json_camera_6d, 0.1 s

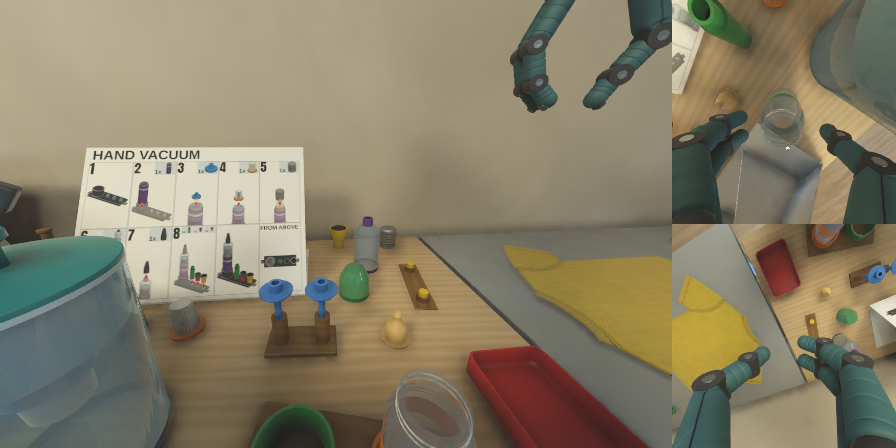R 248 -139 240, 0 93 36, -96 -10 25, 30, tips 0 -24 145, 12 23 147, -12 23 147. L -355 100 199, -2 93 36, 60 29 -74, 79, tips 0 49 145, 12 -48 147, -12 -48 147. Base. Head -5 21. Camera 1062, 0 -94 -35
{"right": {"position": [0.248, -0.139, 0.240], "rotation": [-0.271, 0.345, -0.898, -0.962, -0.097, 0.254], "gripper": 0.030, "thumb": [0.000, -0.024, 0.145], "index": [0.012, 0.023, 0.147], "middle": [-0.012, 0.023, 0.147]}, "left": {"position": [-0.355, 0.100, 0.199], "rotation": [0.797, -0.204, 0.568, 0.603, 0.294, -0.741], "gripper": 0.079, "thumb": [0.000, 0.049, 0.145], "index": [0.012, -0.048, 0.147], "middle": [-0.012, -0.048, 0.147]}, "base": [0.000, 0.000, 0.000], "head": [-0.096, 0.362]}

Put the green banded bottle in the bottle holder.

{"right": {"position": [0.248, -0.140, 0.240], "rotation": [-0.271, 0.346, -0.898, -0.962, -0.097, 0.253], "gripper": 0.030, "thumb": [0.000, -0.024, 0.146], "index": [0.012, 0.023, 0.147], "middle": [-0.012, 0.023, 0.147]}, "left": {"position": [-0.355, 0.123, 0.206], "rotation": [0.797, -0.206, 0.568, 0.604, 0.295, -0.740], "gripper": 0.079, "thumb": [0.000, 0.049, 0.145], "index": [0.012, -0.048, 0.146], "middle": [-0.012, -0.048, 0.147]}, "base": [0.000, 0.000, 0.000], "head": [-0.095, 0.361]}
